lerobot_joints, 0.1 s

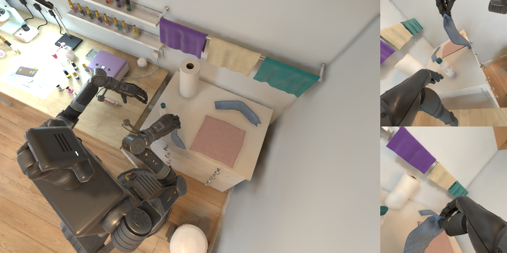R joints 38 -1 -59 132 -38 -112 41, 406 -5 562, 58 -6 -82, 81 -8 58, 0, tips 15 46 121, 20 60 125, 4 58 125, -12 54 122, -28 56 109. L joints 7 38 13 120 73 -86 -30, 391 279 431, 11 -14 -98, -63 75 -18, 96, tips 15 12 123, 21 -106 124, 4 -106 125, -13 -107 122, -28 -104 102. Torso joints 296. Base. Camera 148 -302 1397, 33 25 -91, 69 -73 5
{"right_j1.pos": 37.8, "right_j2.pos": -1.1, "right_j3.pos": -58.7, "right_j4.pos": 132.4, "right_j5.pos": -37.6, "right_j6.pos": -112.3, "right_j7.pos": 40.8, "right_grip.pos": 0, "right_thumb_x.pos": 15.0, "right_thumb_y.pos": 46.2, "right_thumb_z.pos": 121.2, "right_index_x.pos": 20.1, "right_index_y.pos": 60.0, "right_index_z.pos": 125.4, "right_middle_x.pos": 4.4, "right_middle_y.pos": 57.9, "right_middle_z.pos": 124.7, "right_ring_x.pos": -12.3, "right_ring_y.pos": 53.7, "right_ring_z.pos": 121.7, "right_little_x.pos": -28.0, "right_little_y.pos": 55.7, "right_little_z.pos": 109.1, "left_j1.pos": 7.2, "left_j2.pos": 38.3, "left_j3.pos": 12.5, "left_j4.pos": 120.0, "left_j5.pos": 73.0, "left_j6.pos": -85.9, "left_j7.pos": -30.5, "left_grip.pos": 100, "left_thumb_x.pos": 15.1, "left_thumb_y.pos": 12.0, "left_thumb_z.pos": 123.1, "left_index_x.pos": 21.1, "left_index_y.pos": -105.7, "left_index_z.pos": 124.2, "left_middle_x.pos": 4.0, "left_middle_y.pos": -106.2, "left_middle_z.pos": 125.3, "left_ring_x.pos": -12.5, "left_ring_y.pos": -106.9, "left_ring_z.pos": 121.5, "left_little_x.pos": -28.1, "left_little_y.pos": -104.4, "left_little_z.pos": 102.2, "t1.pos": 296.2, "forward.pos": 0.0, "left.pos": 0.0, "turn_left.pos": 0.0}

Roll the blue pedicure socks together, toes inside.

{"right_j1.pos": 35.9, "right_j2.pos": 0.3, "right_j3.pos": -54.9, "right_j4.pos": 129.5, "right_j5.pos": -32.8, "right_j6.pos": -107.7, "right_j7.pos": 41.8, "right_grip.pos": 0, "right_thumb_x.pos": 18.2, "right_thumb_y.pos": 65.9, "right_thumb_z.pos": 111.2, "right_index_x.pos": 20.2, "right_index_y.pos": 43.6, "right_index_z.pos": 119.2, "right_middle_x.pos": 4.7, "right_middle_y.pos": 51.6, "right_middle_z.pos": 121.8, "right_ring_x.pos": -12.3, "right_ring_y.pos": 53.6, "right_ring_z.pos": 121.7, "right_little_x.pos": -28.0, "right_little_y.pos": 55.6, "right_little_z.pos": 109.1, "left_j1.pos": 7.2, "left_j2.pos": 38.3, "left_j3.pos": 12.5, "left_j4.pos": 120.0, "left_j5.pos": 73.0, "left_j6.pos": -85.9, "left_j7.pos": -30.4, "left_grip.pos": 100, "left_thumb_x.pos": 15.1, "left_thumb_y.pos": 12.0, "left_thumb_z.pos": 123.1, "left_index_x.pos": 21.1, "left_index_y.pos": -105.7, "left_index_z.pos": 124.2, "left_middle_x.pos": 4.0, "left_middle_y.pos": -106.2, "left_middle_z.pos": 125.3, "left_ring_x.pos": -12.6, "left_ring_y.pos": -106.9, "left_ring_z.pos": 121.5, "left_little_x.pos": -28.2, "left_little_y.pos": -104.4, "left_little_z.pos": 102.2, "t1.pos": 296.3, "forward.pos": 0.1, "left.pos": 0.0, "turn_left.pos": 0.0}
